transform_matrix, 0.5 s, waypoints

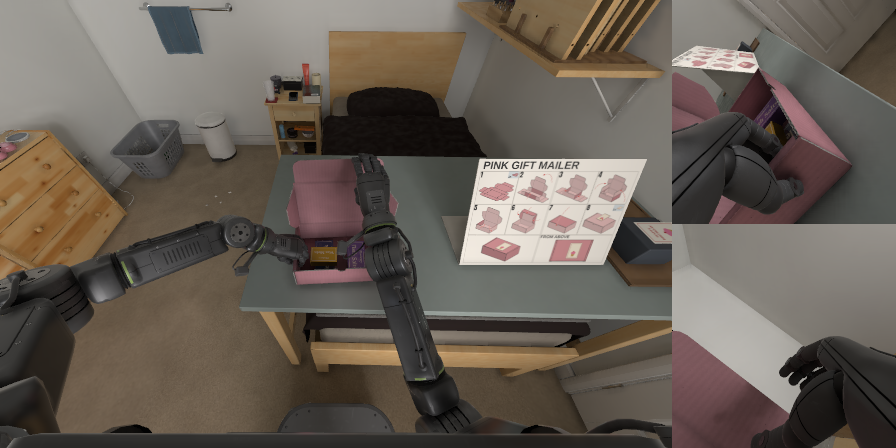R 563 -45 1088, 93 17 -31, 31 6 95, 58, tips 13 4 105, 18 75 105, 4 74 105, -11 75 102, -23 76 91. L 488 107 851, 18 -10 -98, -2 99 -10, 4, tips 14 -29 104, 19 -45 105, 5 -46 106, -10 -47 102, -23 -49 92. Base. Head 0 50. Camera 131 1 1441, 64 0 -77, 0 -100 0
right matrix: -0.183 0.306 0.934 0.563 0.983 0.058 0.173 -0.045 -0.001 0.950 -0.311 1.088; gripper: 0.058; thumb: 0.013 0.004 0.105; index: 0.018 0.075 0.105; middle: 0.004 0.074 0.105; ring: -0.011 0.075 0.102; little: -0.023 0.076 0.091
left matrix: -0.984 -0.024 0.176 0.488 -0.042 0.994 -0.097 0.107 -0.173 -0.103 -0.980 0.851; gripper: 0.004; thumb: 0.014 -0.029 0.104; index: 0.019 -0.045 0.105; middle: 0.005 -0.046 0.106; ring: -0.010 -0.047 0.102; little: -0.023 -0.049 0.092
base: 0.000 0.000 0.000
head: 0.001 0.871

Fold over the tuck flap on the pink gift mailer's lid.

right matrix: -0.183 0.306 0.934 0.584 0.983 0.057 0.174 -0.041 0.000 0.950 -0.311 1.085; thumb: 0.013 0.004 0.104; little: -0.023 0.076 0.092
left matrix: -0.984 -0.028 0.176 0.489 -0.046 0.994 -0.099 0.107 -0.173 -0.105 -0.979 0.851; gripper: 0.000; thumb: 0.018 -0.058 0.090; index: 0.016 -0.029 0.097; middle: 0.004 -0.037 0.102; ring: -0.011 -0.044 0.101
